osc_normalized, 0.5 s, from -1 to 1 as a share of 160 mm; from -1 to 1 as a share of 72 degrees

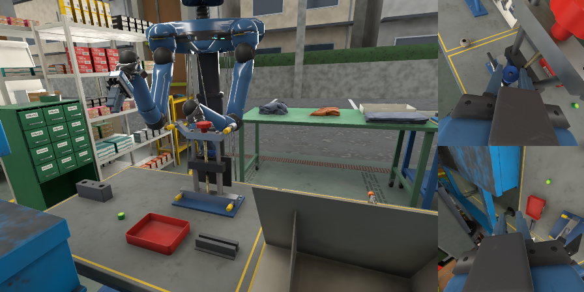R 622 -264 1121, 73 -6 -68, -68 6 -73, 22. L 569 57 936, 68 39 -62, 53 -85 4, 35. Base. Camera 1414 147 1231, -95 -6 -31, -5 100 -4

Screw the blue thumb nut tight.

[0.000, 0.000, 0.000, 0.000, 0.000, 0.000, 0.53, -0.001, 0.016, -0.007, 0.027, -0.008, -0.636, 0.99, 0.000, 0.000, 0.000]
